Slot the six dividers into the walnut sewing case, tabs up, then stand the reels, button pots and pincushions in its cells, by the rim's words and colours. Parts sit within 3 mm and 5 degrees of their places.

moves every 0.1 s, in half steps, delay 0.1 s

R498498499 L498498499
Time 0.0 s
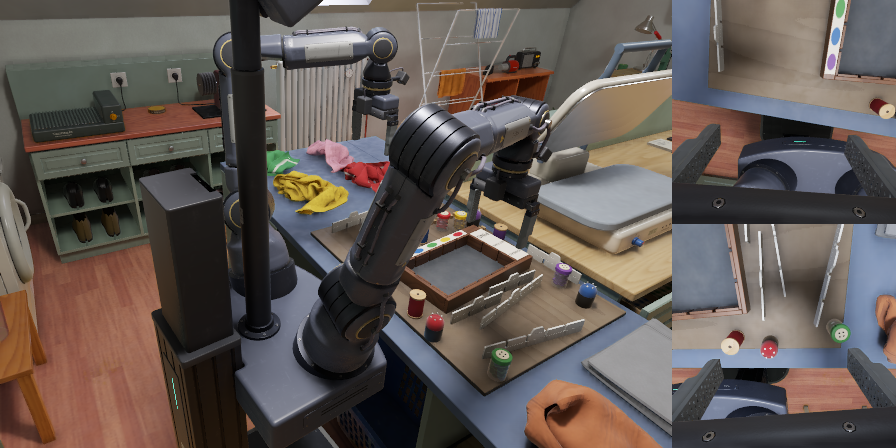C530 R587617452500600500559500419110e535552393 L529601525500600500559500419110e452551521

B500500498
B498500492
L496500499 B497500483
B495500475
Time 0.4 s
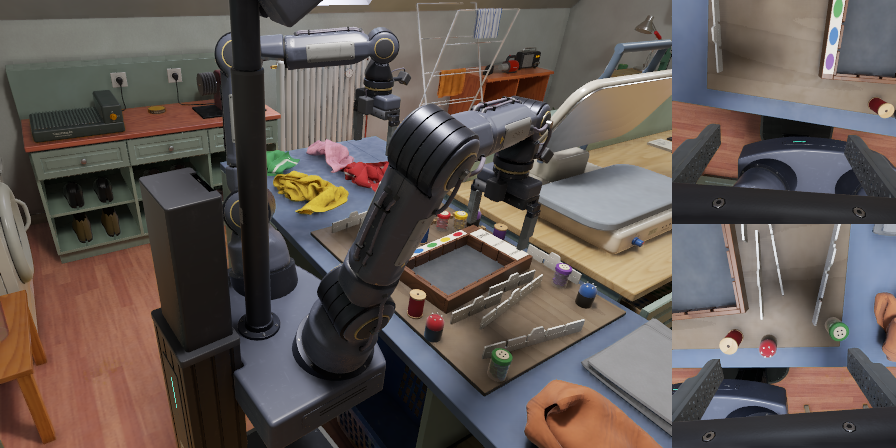C530 R586617450500600500557500418110e535552393 L530601524500600500558500418110e452551521

B493500467
B492501459
B491501452
B489501446
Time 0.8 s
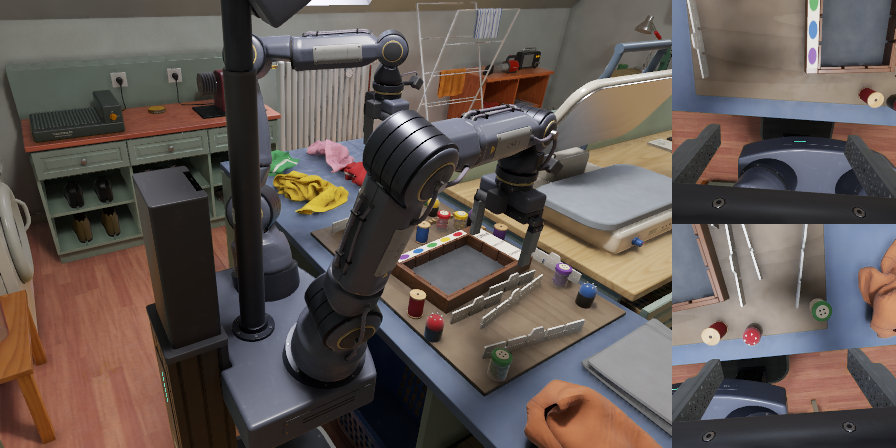C530 R583617436500600500548500412110e527552386 L535601515500600500548500412110e457551521

B488501439
B488501435
B487501431
B485501426
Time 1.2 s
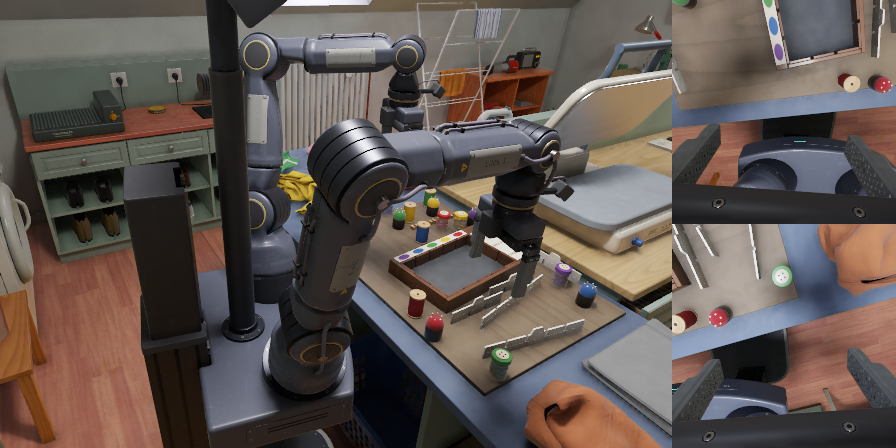C530 R575617414500600500531500405110e510552375 L543601500500600500531500405110e466551521

B484501423
B485502421
B484502418
B484502417
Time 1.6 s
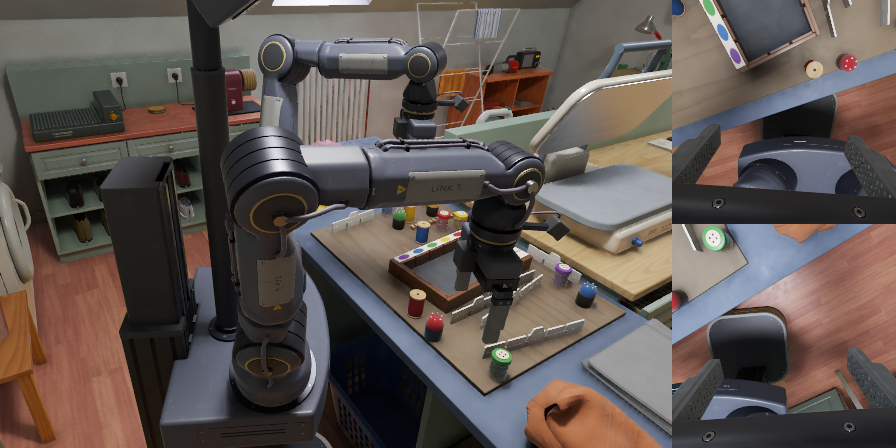C530 R558617388500600500507500400110e487552366 L547601480500600500507500400110e478551518

B484501419
B484502418
B485502422
B485501425
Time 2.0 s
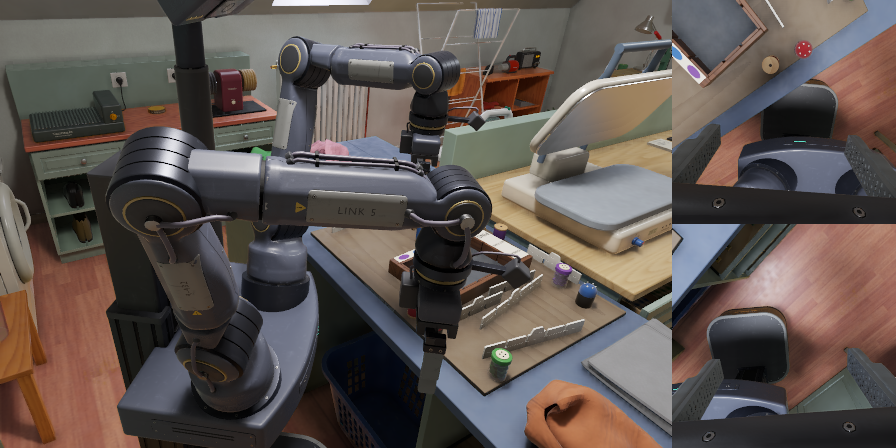C530 R534617366500600500483500402110e460552362 L547601458500600500483500402110e489551512

B486501427
B487501431
B488501437
B489501444
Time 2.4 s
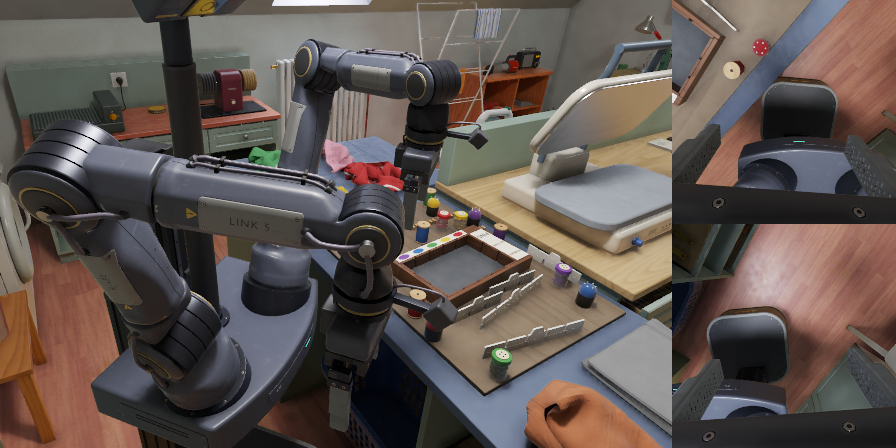C530 R510617352500600500462500408110e436552365 L542601439500600500462500408110e497551504

B490501451
B491501456
B493500464
B495500473
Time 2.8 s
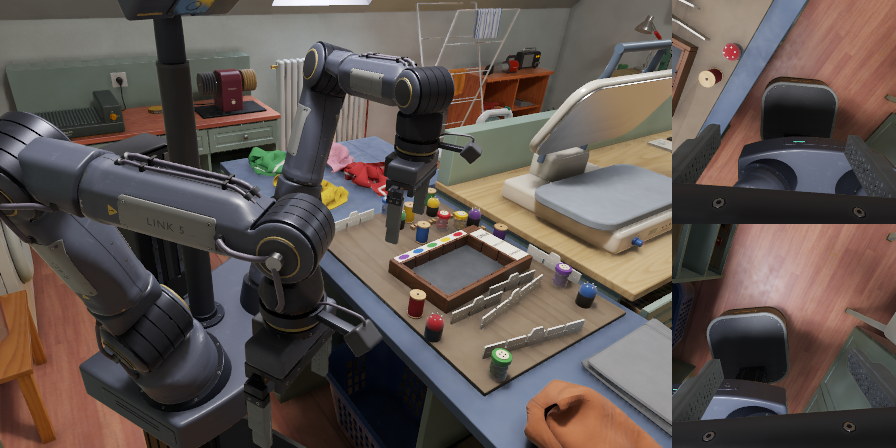C530 R492617347500600500449500414110e420552370 L536601428500600500449500414110e502551498

B496500481
B498500489
B499501494
B500504488
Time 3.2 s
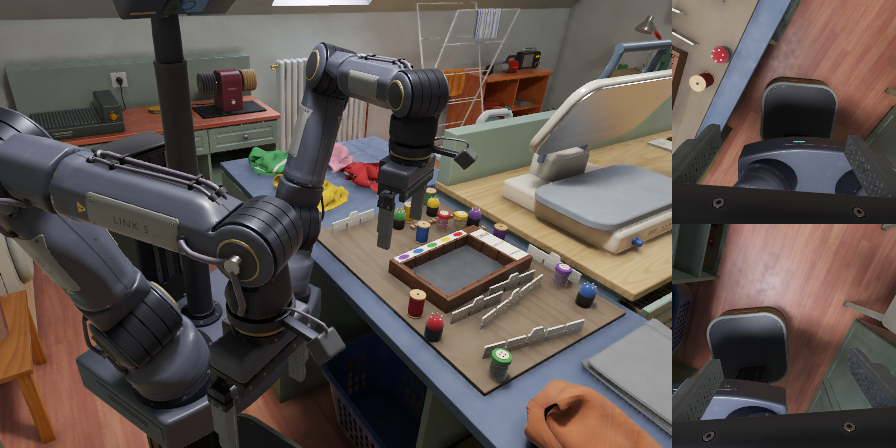C530 R486617345500600500445500417110e413552372 L534601424500600500445500417110e504551495

B500509473
B499514457
B499518444
B499520436
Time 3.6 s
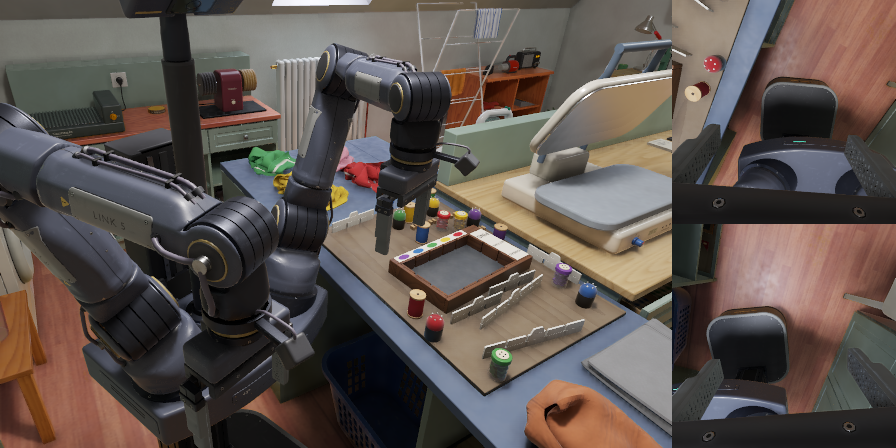C530 R478617345500600500437500423110e409552378 L534601419500600500437500423110e509551494

B499521433
B499521433
B500519436
B500516446
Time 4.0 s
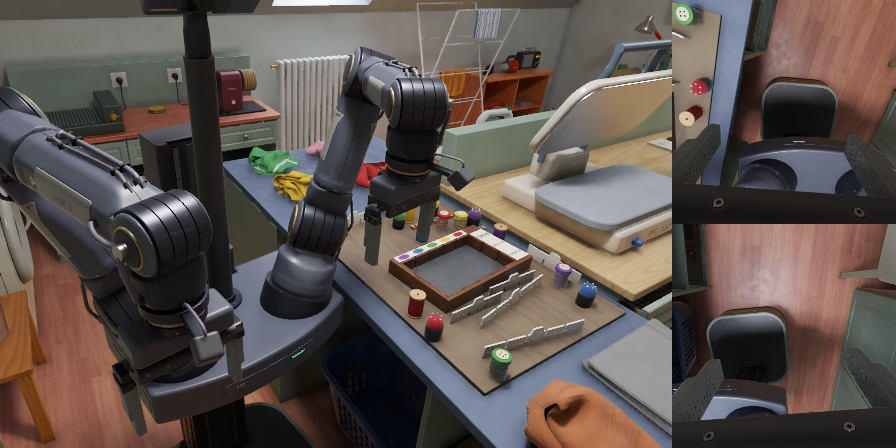C530 R462617348500600500422500437110e401552394 L531601409500600500422500437110e522551487

B499514457
B499509473
B500503488
R497500501
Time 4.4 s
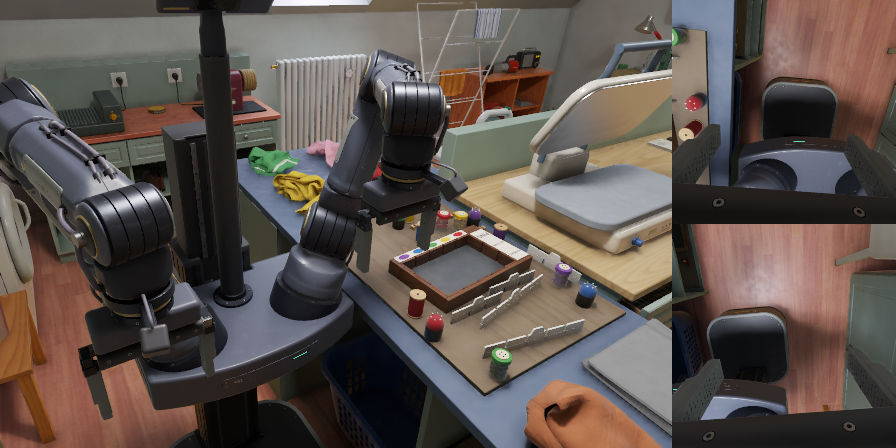C530 R453617351500600500416500446110e397552405 L529601404500600500416500446110e529551481

hold
hold
hold
L510522508500496500460
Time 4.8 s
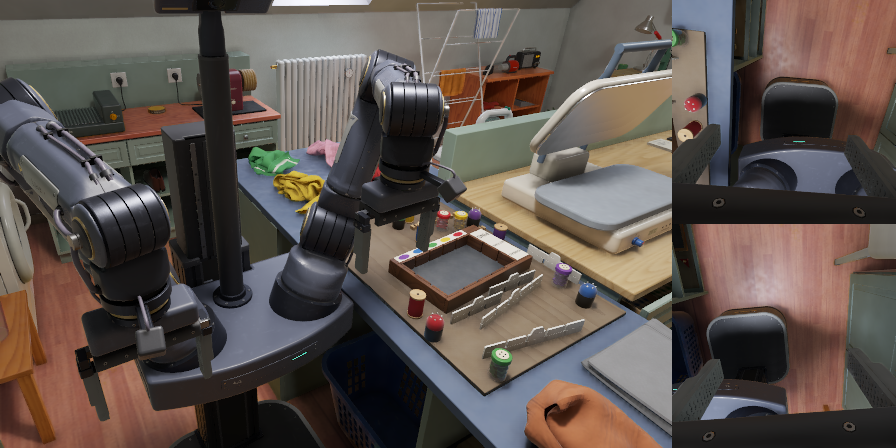C530 R453617350500600500416500446110e397552405 L529601403500600500416500446110e529551481

L523546513500490500460
L535570519500484500460
L546586525500480500460
L554592528500478500460
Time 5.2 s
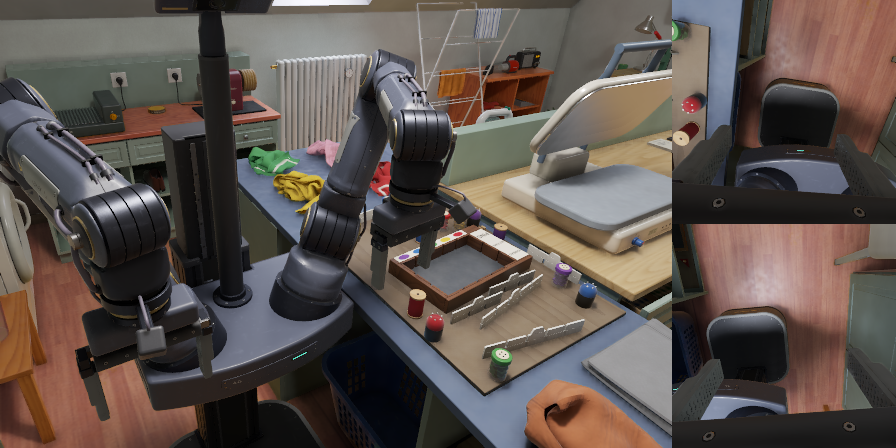C530 R453617350500600500416500446110e397552405 L535613406500600501421500439083e530551483

L555588529498476499460
L557586530498474499460
L563584532500472500500
L570576534500470500500
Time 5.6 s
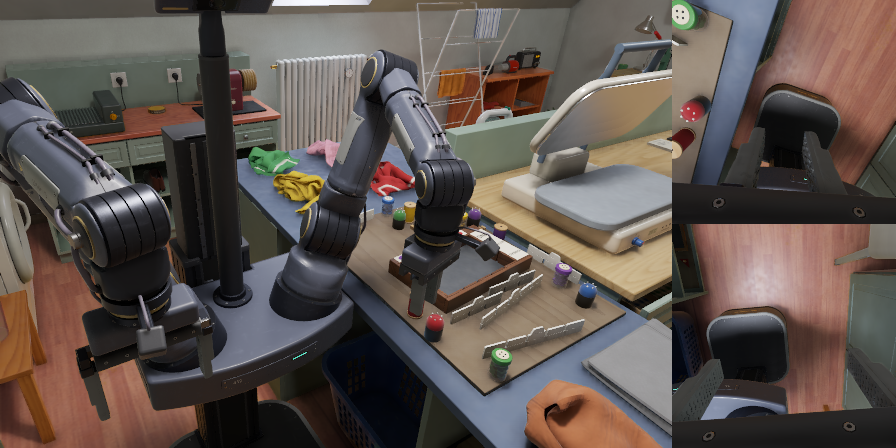C530 R453617350500600500416500446110e397552405 L547633412500600500434500425026e531552485

L576570537499466497500
L581558540499464497500
L585546542500464500500
L587526543500462500500
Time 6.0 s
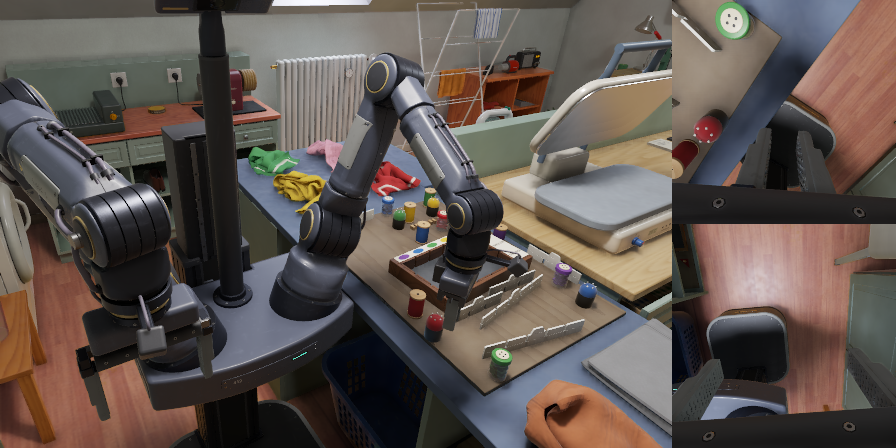C530 R453617350500600500416500446110e397552405 L564647420500600500455500411022e533552482

L589512543500460500500
L587502543499462497500
L587498543499462497500
L590498544501462498500
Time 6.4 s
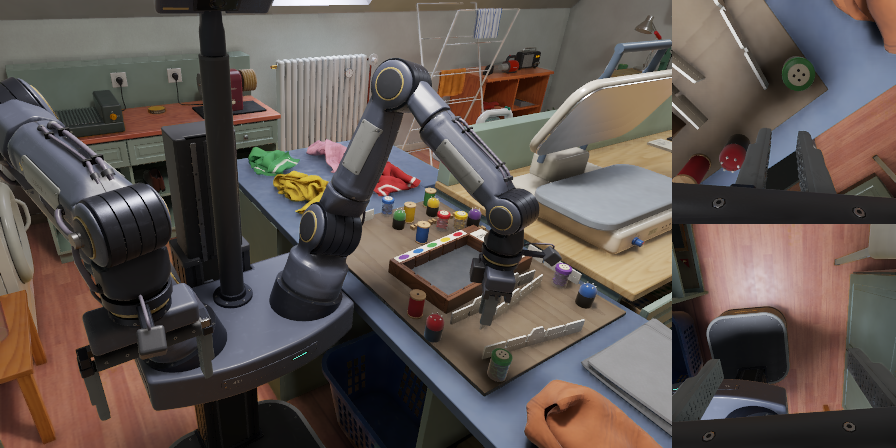C530 R453617350500600500416500446110e397552405 L584650429500600500483500401022e536553479

L590500544500462500500
L585502542500462500500
L587504543501460498500
L587518543501462498500
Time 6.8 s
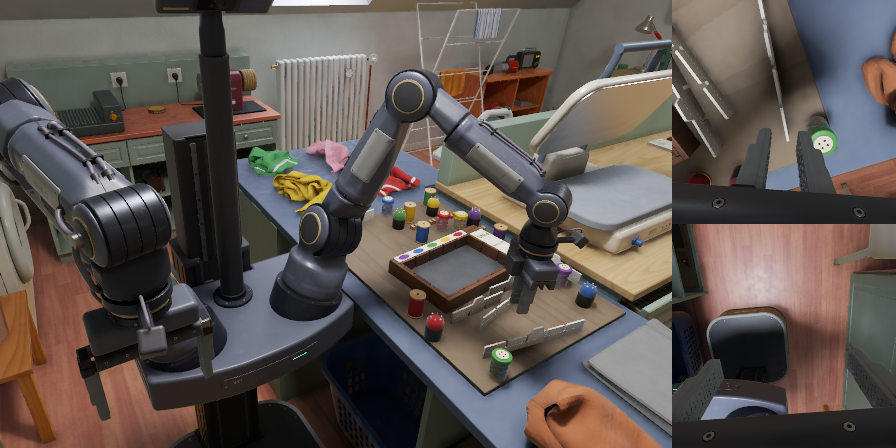C530 R453617350500600500416500446110e397552405 L604651438500600500513500401022e542556473

L580536538500466500500
L558552528500474500500
L532558516499486497500
L514548509499494497500
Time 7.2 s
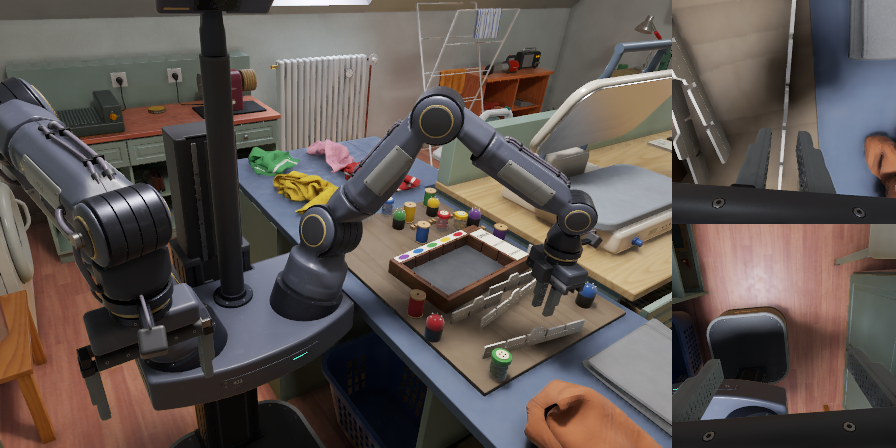C530 R453617350500600500416500446110e397552405 L619660445499600500535500406022e552562466

L501528503
L497512501
hold
hold
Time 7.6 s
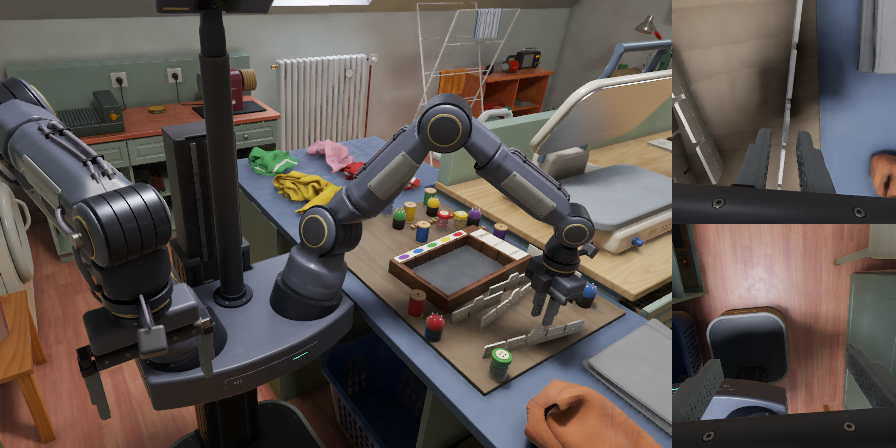C530 R453617351500600500416500446110e397552405 L620666446500600500536500407022e556565464

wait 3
L496498500
hold
L497496501
hold
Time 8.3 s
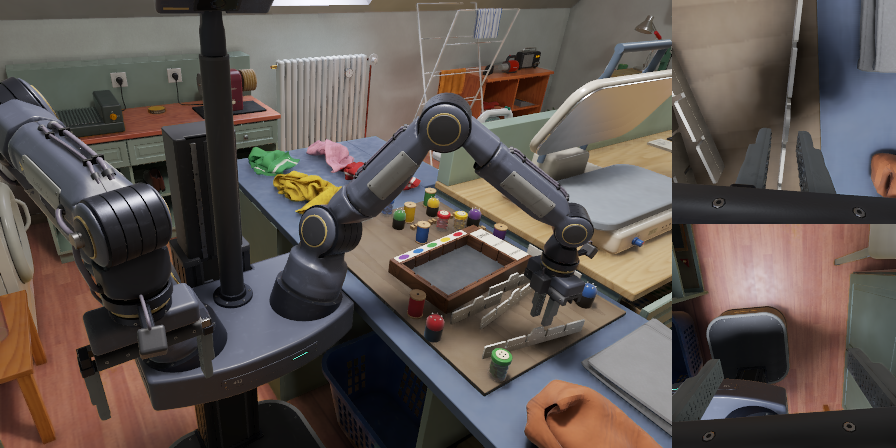C530 R453617351500600500416500446110e397552405 L620666446500600500536500407022e556565464

hold
L499514497
L500530496500502500500
L500538496
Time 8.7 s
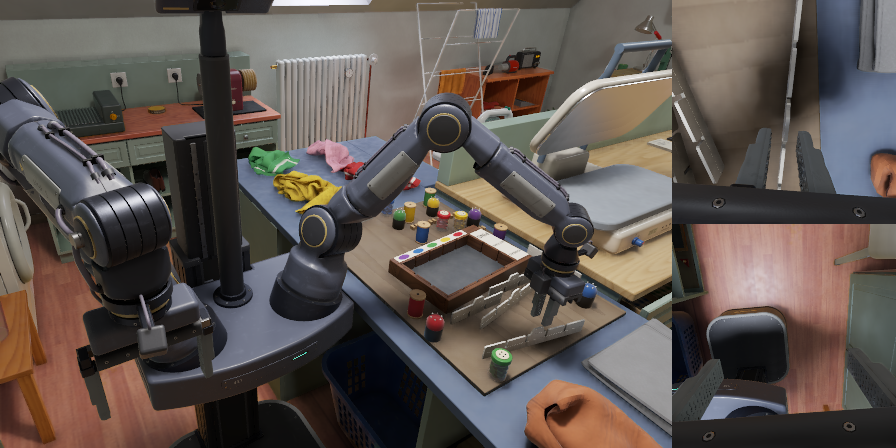C530 R453617351500600500416500446110e397552405 L620666445500600500536500407022e556565463

L500538500
L497536501
L497532501
L497524501
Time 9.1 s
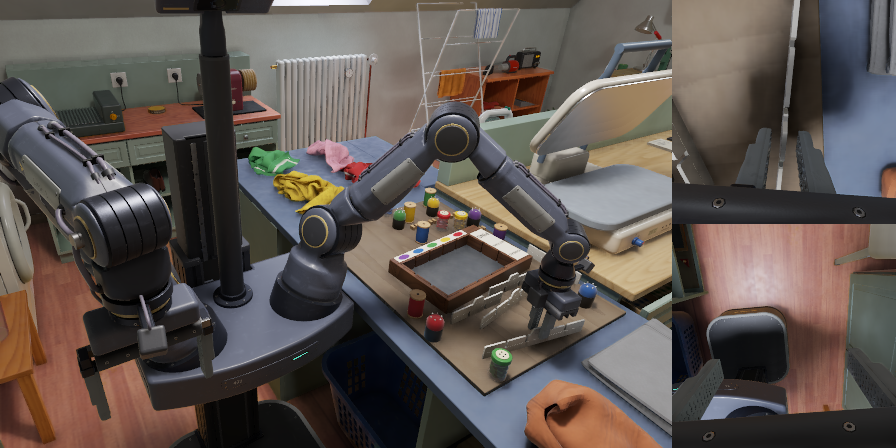C530 R453617351500600500416500446110e397552405 L620675445500600500535500406022e560569461

L499512502
hold
hold
L498498499500500500478
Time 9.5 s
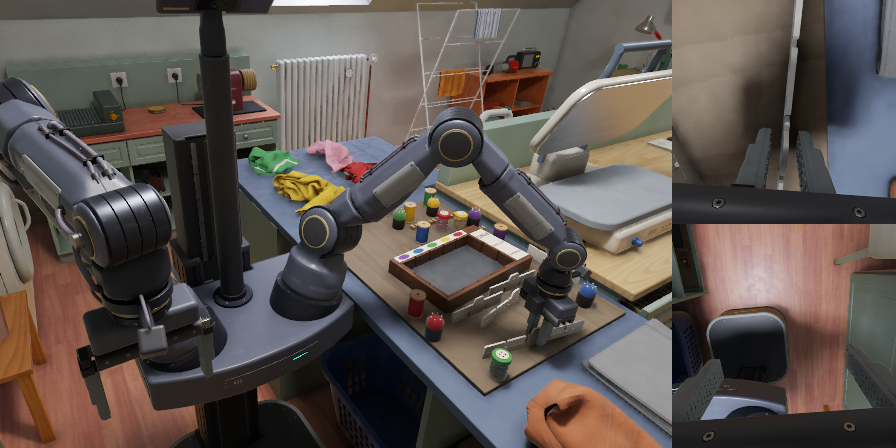C530 R453617351500600500416500446110e397552405 L620679445500600500535500406022e561570460

hold
hold
hold
hold
hold
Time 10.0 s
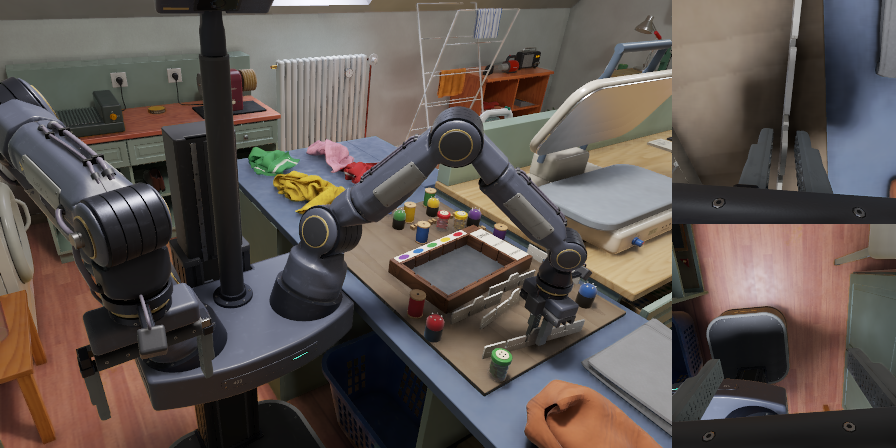C530 R453617351500600500416500446110e397552405 L620679445500600500535500406011e561570460

hold
hold
L497476503
L495454509
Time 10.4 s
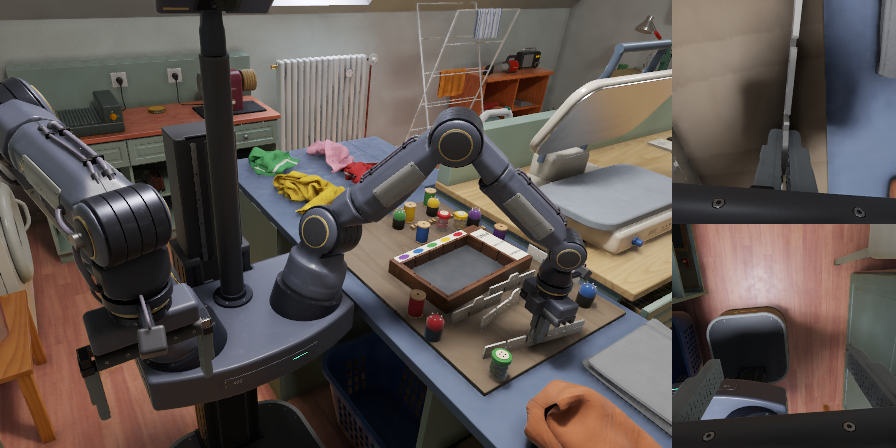C530 R453617351500600500416500446110e397552405 L620678445500600500535500406003e561570460

L488436527501496498500
L479430550501492498500
L469442572500490500500
L464462587502488501500
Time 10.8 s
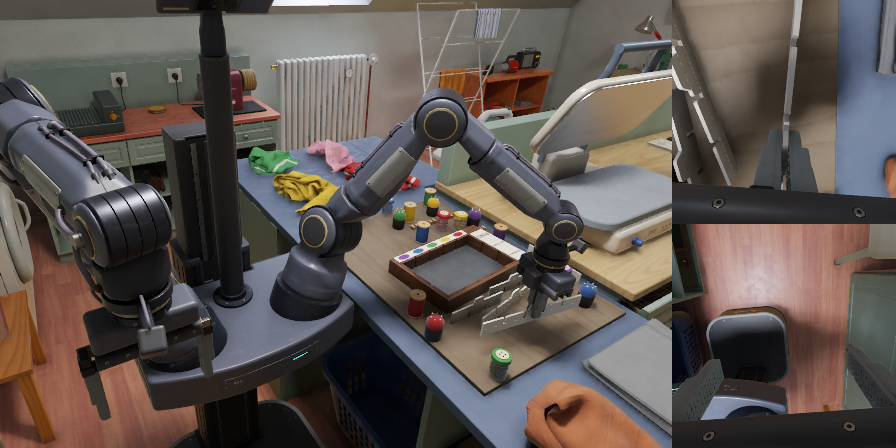C530 R453617351500600500416500446110e397552405 L617665452501600500538499408003e554563466

L461480594503488499500
L460490598501488498500
L460496598501486498500
L461500594503486499500
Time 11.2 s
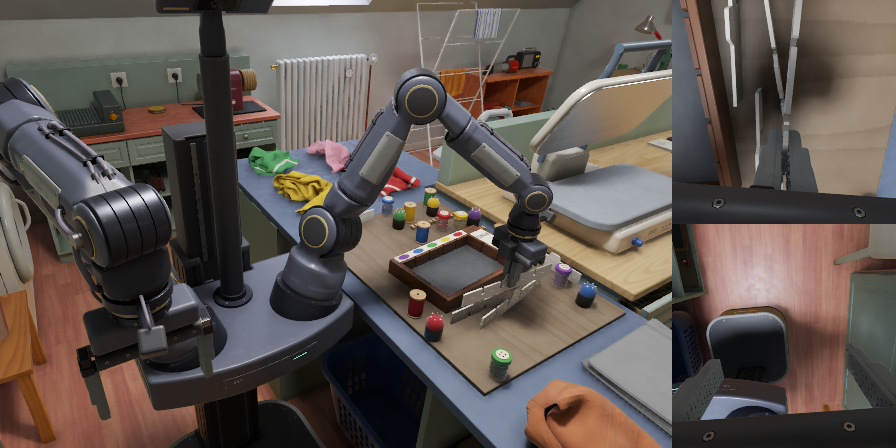C530 R453617351500600500416500446110e397552405 L608661473502600500547499412003e545557478

L462500591503488499500
L461502588500488500500
L466504581500490500500
L471506568501492498500
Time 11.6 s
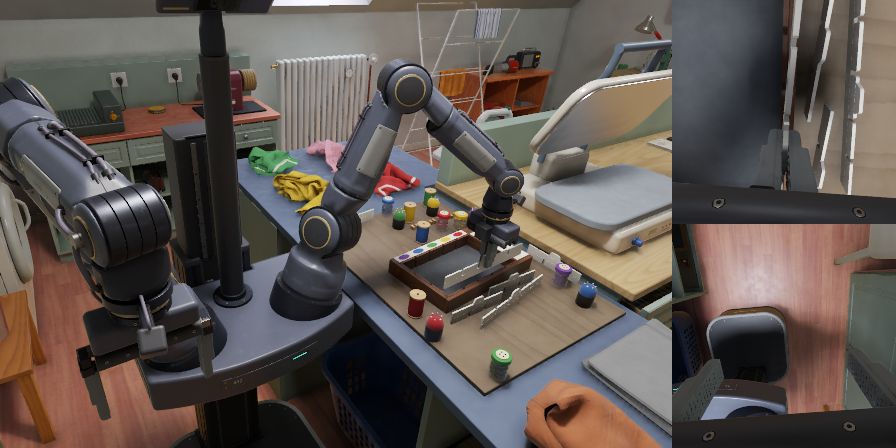C530 R453617351500600500416500446110e397552405 L600662492502600501555500417003e538554486

L477508551503492499500
L484512539
L492512523500498500500
L496512511
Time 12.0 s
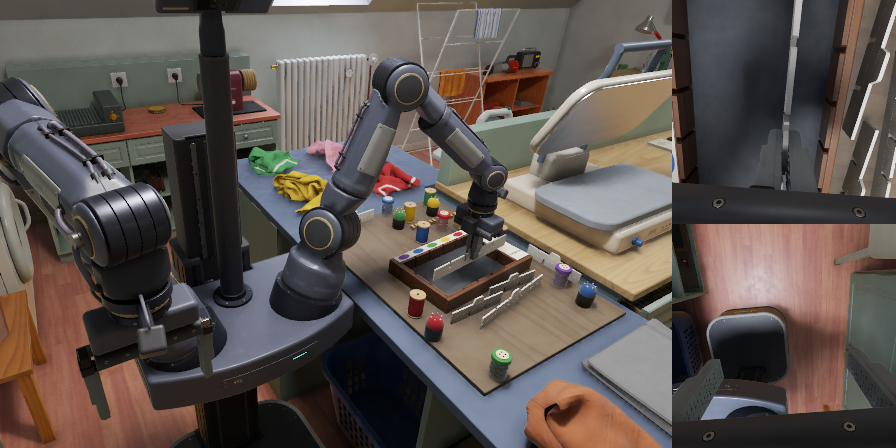C530 R453617351500600500416500446110e397552405 L596664502503600502559500419003e537554488

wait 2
L498498499
hold
L498500499
L498504499
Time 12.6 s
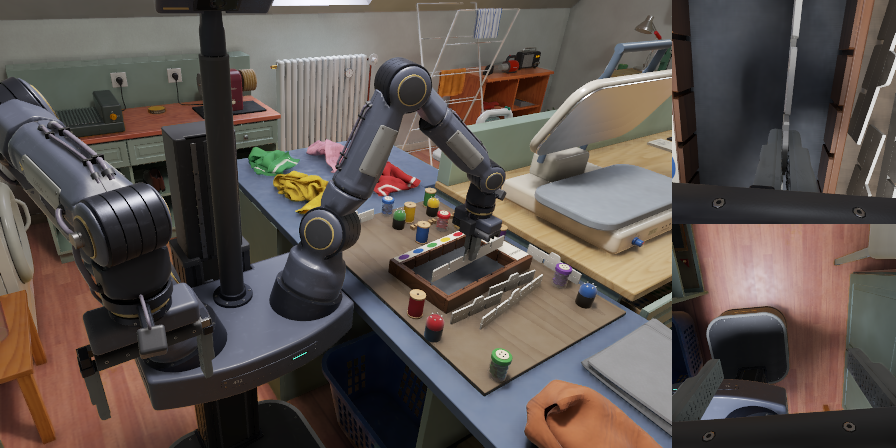C530 R453617351500600500416500446110e397552405 L596665503503600502559500419003e538554487

L498510499
L498512499
L497510501
L496506500
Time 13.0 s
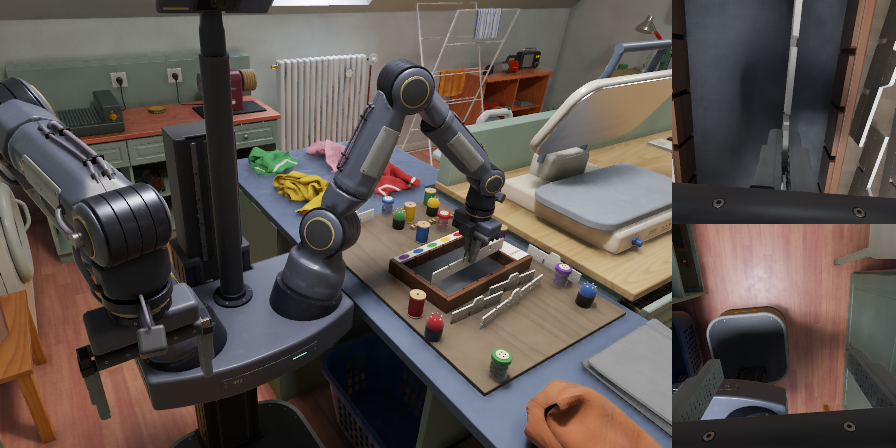C530 R453617351500600500416500446110e397552405 L596667503503600502559500419003e539555487

L494504498
L496502499
L498502499499498502500
L497504501499498504500
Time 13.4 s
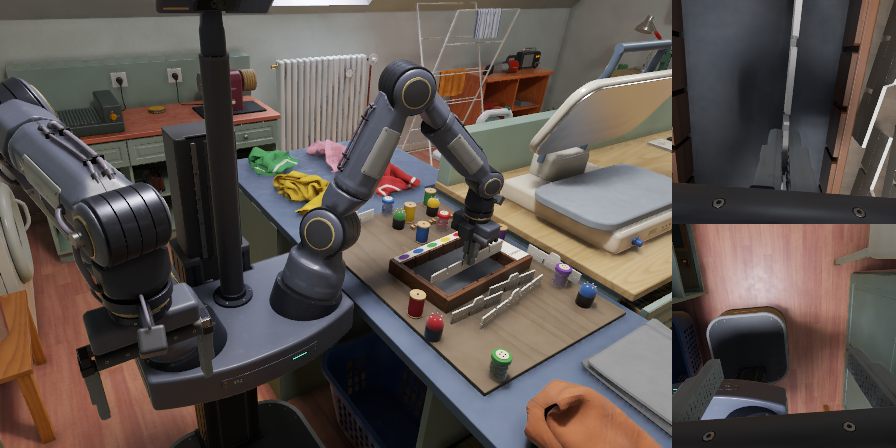C530 R453617351500600500416500446110e397552405 L596669503503600502559500419003e540555486

L498506499
L500510500497500501500
L499512502
L499518502
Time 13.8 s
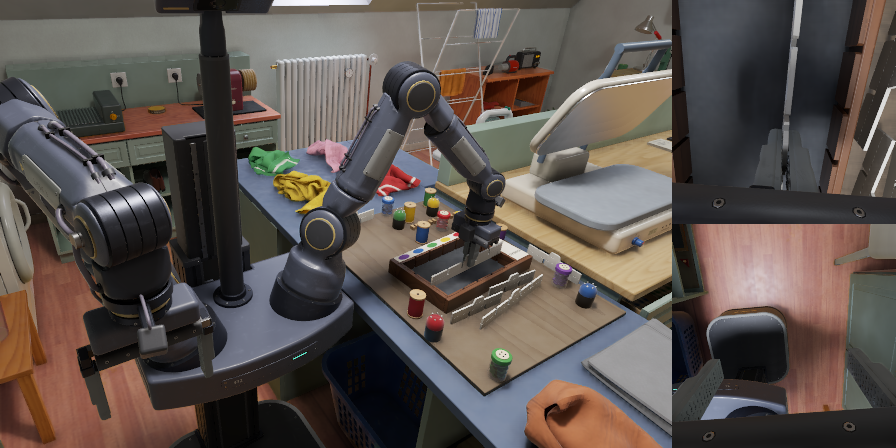C530 R453617351500600500416500446110e397552405 L596670503501600501559500419003e543556485

L499522502500500500500
L497522501
L497518501
L497514501
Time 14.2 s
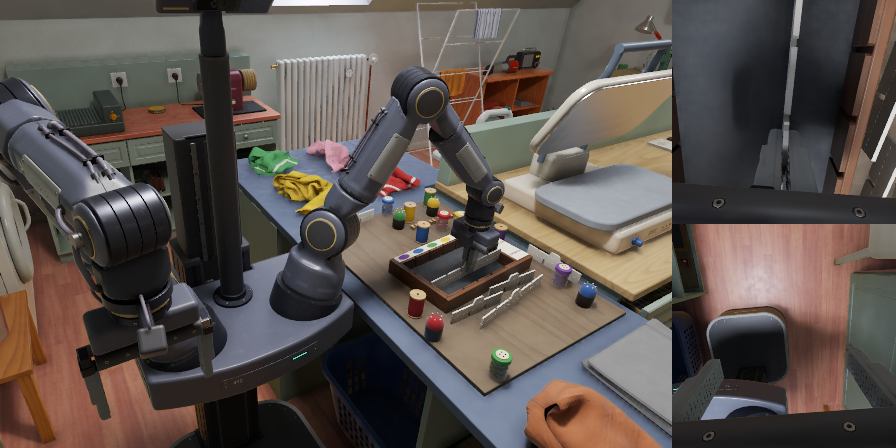C530 R453617351500600500416500446110e397552405 L596675503500600500559500419003e547558484

L497508501
hold
L500502500
hold
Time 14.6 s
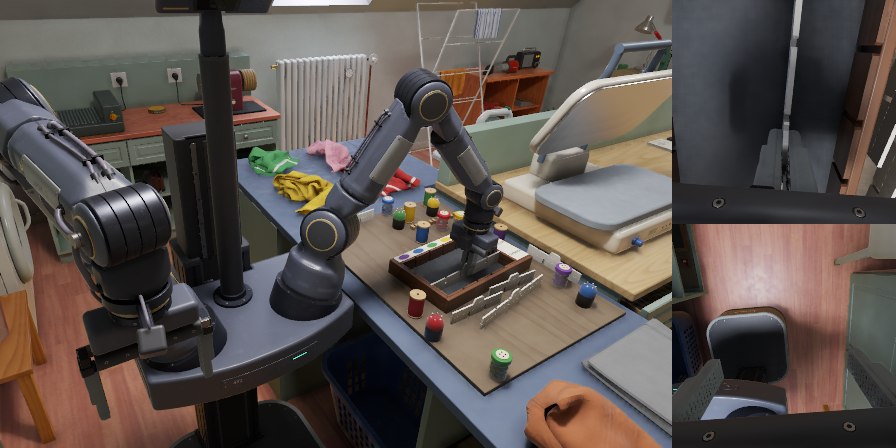C530 R453617351500600500416500446110e397552405 L596677503500600500559500419003e548559483

hold
L500502500500500500510
hold
hold
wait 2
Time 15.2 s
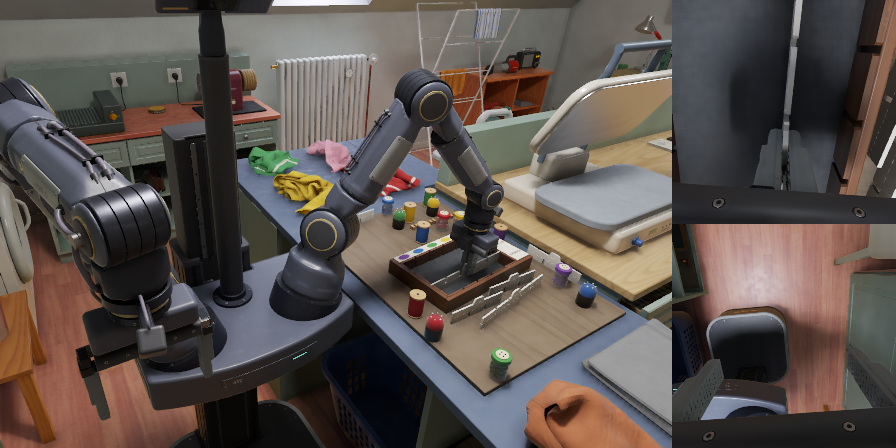C530 R453617351500600500416500446110e397552405 L596677503500600501559501419004e548559483

hold
L497498501
hold
hold
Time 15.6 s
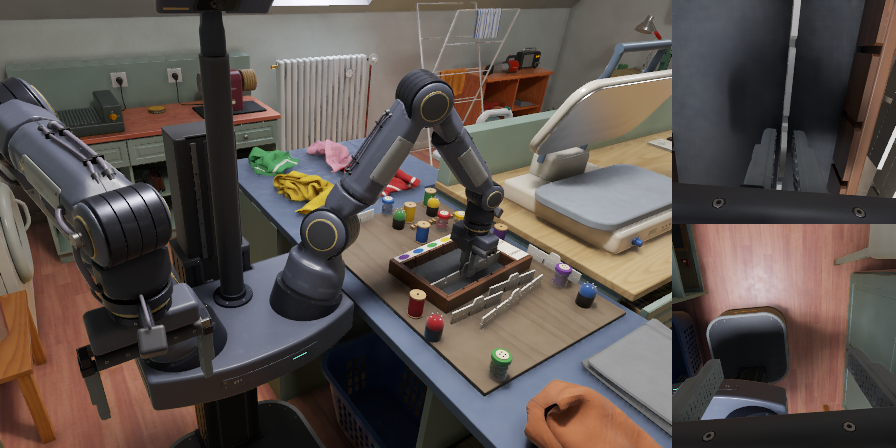C530 R453617351500600500416500446110e397552405 L596677503500600500559500419013e549559483

hold
hold
hold
hold
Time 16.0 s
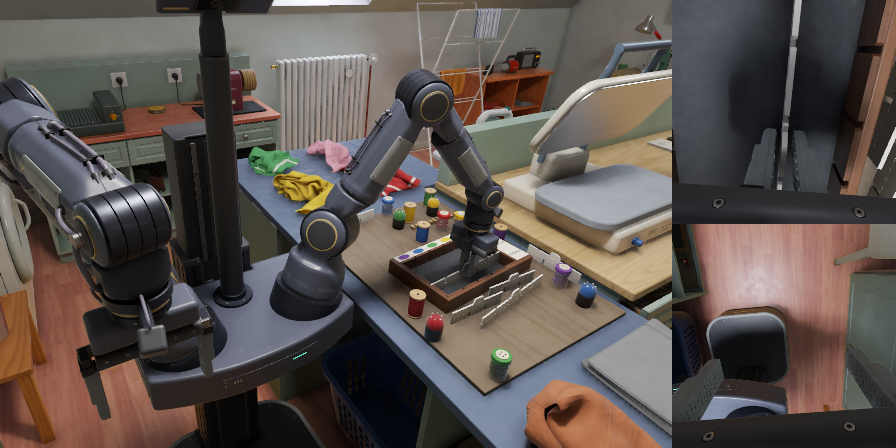C530 R453617351500600500416500446110e397552405 L596677503500600500559500419013e548559483

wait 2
L497476501
L500450500
L510428489
L523422477500498500500
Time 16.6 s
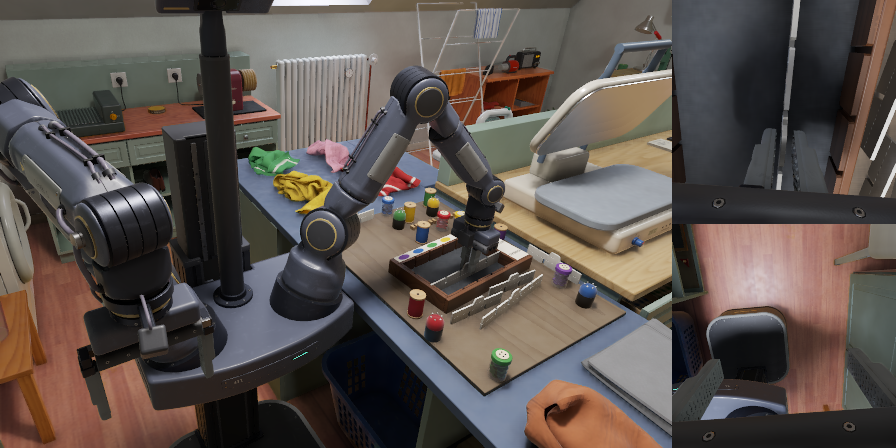C530 R453617351500600500416500446110e397552405 L596672503500600500559500419013e544557484

L546444455500494500500
L566472437500494500508
L573494429500494500500
L572504431500494500500
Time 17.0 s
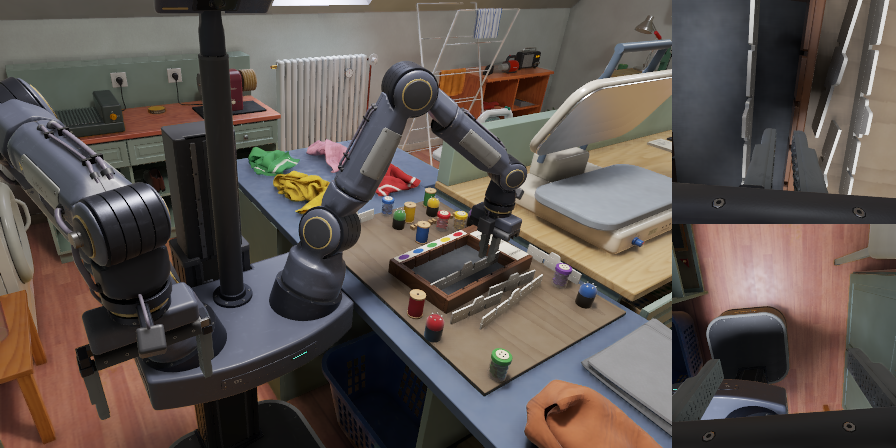C530 R453617351500600500416500446110e397552405 L605660494500600501562500421013e542556483

L560514441500494500500
L546520457498496499500
L526520475498498499500
L509518493
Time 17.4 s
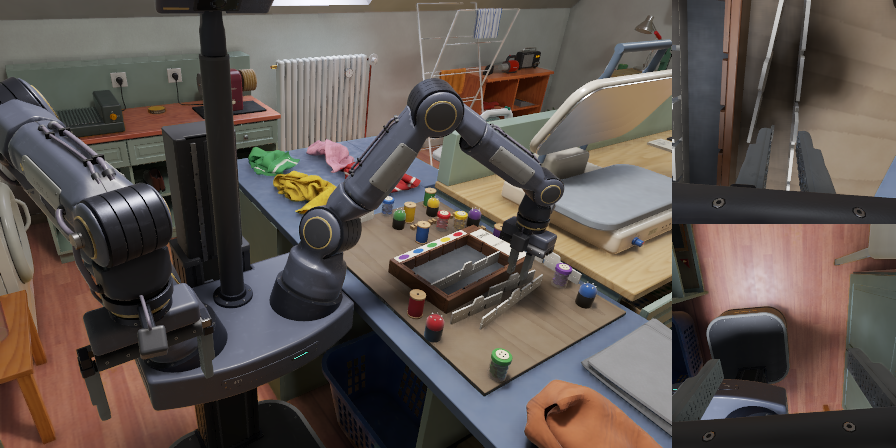C530 R453617350500600500416500446110e397552405 L619663480500600501565501424021e554562474

L501510498
hold
hold
hold
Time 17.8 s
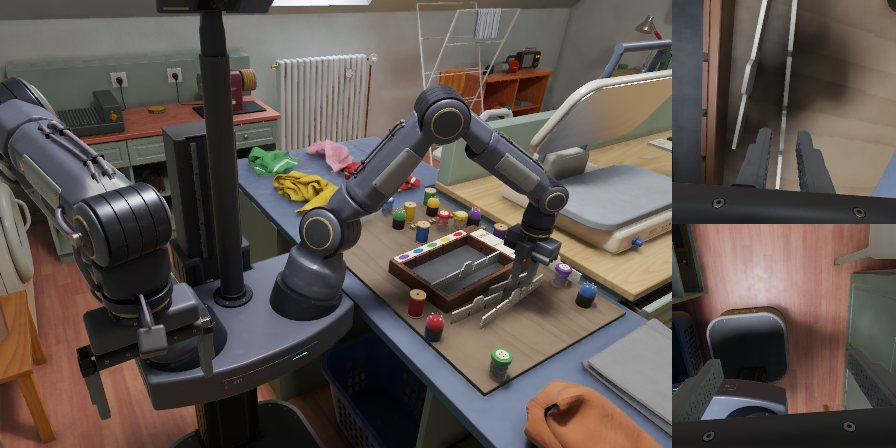C530 R453617351500600500416500446110e397552405 L621666479500600500565500424021e556564473

hold
L499514502
L499530502
L497538501
L497538503
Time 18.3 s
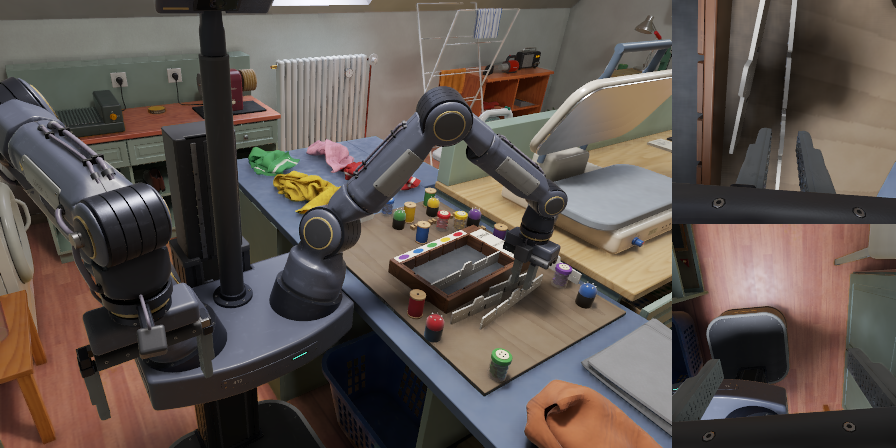C530 R453617351500600500416500446110e397552405 L621669479500600500565500424021e557565472

L497534501
L497530501
L497520501
L497512501
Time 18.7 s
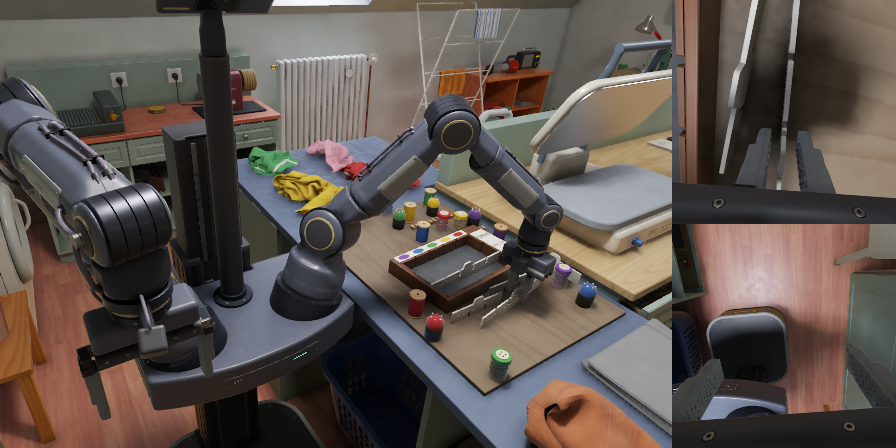C530 R453617351500600500416500446110e397552405 L621677479500600500565500424021e561568471

hold
L497500501
L497498501500500500478
L500498500
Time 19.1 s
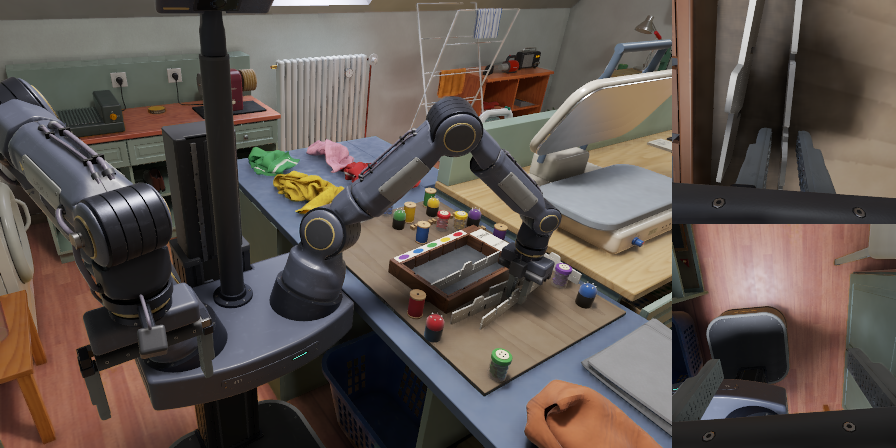C530 R453617351500600500416500446110e397552405 L620679479500600500565500424021e562569471

L500498500
hold
hold
hold
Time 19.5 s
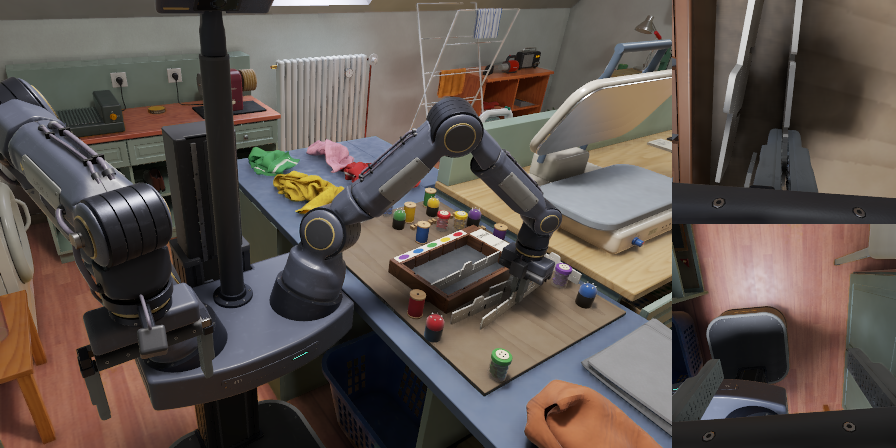C530 R453617351500600500416500446110e397552405 L621679479499600500565501424003e562569471

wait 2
L497478503
L493454506
L483432517501500498500
L470426534501502498500
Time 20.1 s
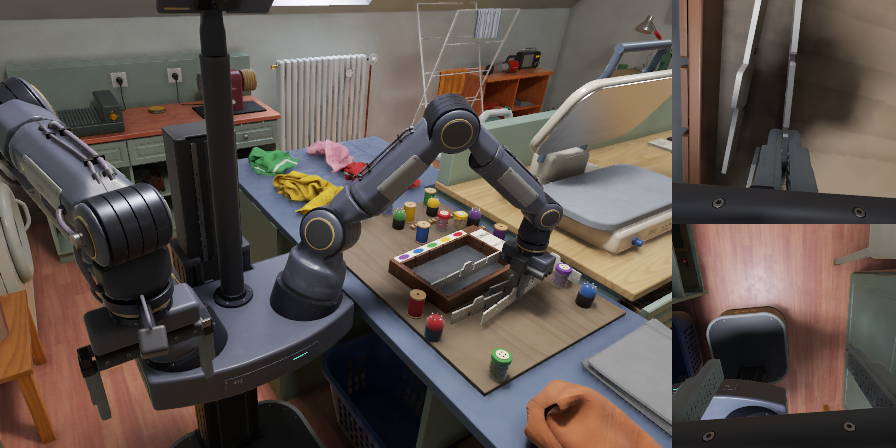C530 R453617351500600500416500446110e397552405 L620674480500600500565500424003e559567472

L455436552
L442456566502504501500
L434476574503506499500
L434490576
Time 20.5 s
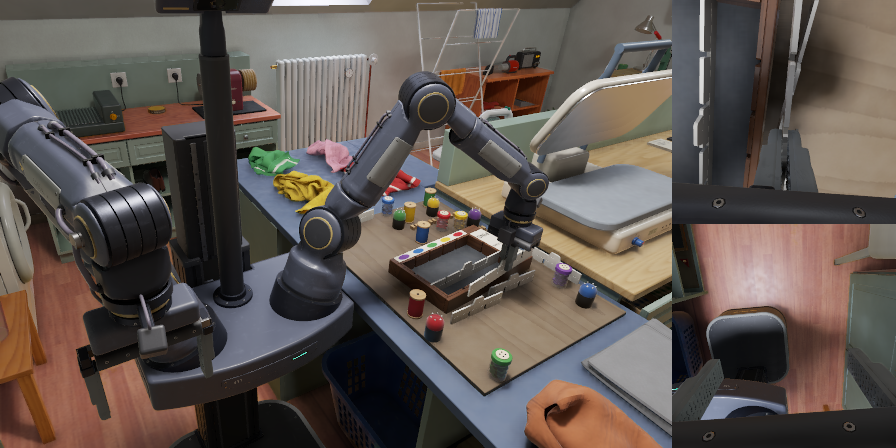C530 R453617351500600500416500446110e397552405 L612661490501600501564500423003e547558480

L436498575501504498500
L440502570501504498500
L446506561502504501500
L456510550502504501500
